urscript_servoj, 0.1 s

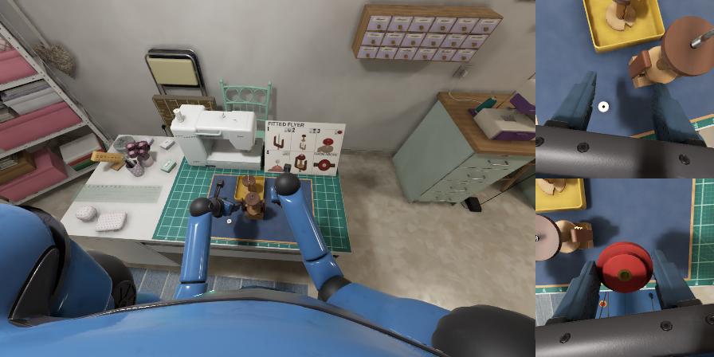R joints -31 10 106 -8 -100 -162, 488 -3 264, 30 2 -95, 18 -98 4, 57. L joints 9 -12 110 17 -69 150, 477 219 191, 53 -19 -83, -32 -95 1, 60. Torso joints 788. Base. Camera 100 10 977, 56 7 -83, 13 -99 0
servoj([-0.5480, 0.1670, 1.8414, -0.1448, -1.7368, -2.8267]) # right
rq_move(100) # right
servoj([0.1569, -0.2037, 1.9263, 0.2889, -1.1987, 2.6252]) # left
rq_move(92) # left
set_torso([0.788])
set_base([0.000, 0.000, 0.0000])

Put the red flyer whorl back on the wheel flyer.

servoj([-0.5934, 0.3069, 1.6589, -0.0925, -1.7855, -2.8577]) # right
rq_move(128) # right
servoj([0.2021, -0.2233, 1.8195, 0.2855, -1.0808, 2.6098]) # left
rq_move(120) # left
set_base([0.000, 0.000, 0.0001])
